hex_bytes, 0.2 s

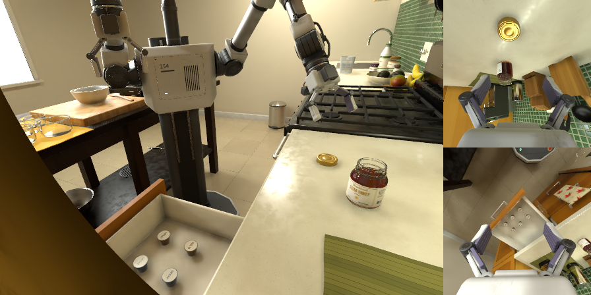R -250 68 595, 0 100 0, 94 0 33, 96. L 303 208 606, 23 80 -55, 97 -12 22, 96. Camera 514, -2 43 90, 100 6 0

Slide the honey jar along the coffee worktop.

8008008008008008000006BE7AD9D58D26A7867000
